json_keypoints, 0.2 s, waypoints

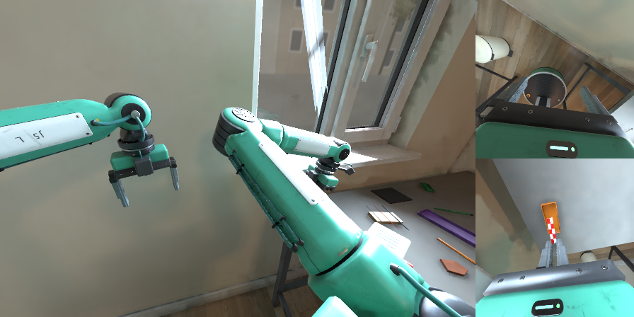R 396 -556 58, 8 19 -98, -92 38 0, 9. L 536 -38 207, 0 0 -100, 0 -100 0, 110. Base. Camera 133 -49 473, 76 -48 -44, -53 -85 0
{"right": {"points": [386.2, -578.6, 175.0, 408.9, -561.5, 57.5, 382.2, -550.4, 57.5]}, "left": {"points": [536.4, -37.8, 326.5, 536.2, -102.6, 206.4, 536.1, 27.4, 206.6]}, "base": [0.0, 0.0, 0.000]}

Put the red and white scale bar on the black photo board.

{"right": {"points": [353.6, -663.9, 201.4, 372.0, -644.9, 83.9, 353.5, -637.1, 84.0]}, "left": {"points": [536.2, -38.6, 326.4, 536.1, -103.5, 206.4, 536.0, 26.5, 206.5]}, "base": [0.2, -0.3, 0.000]}
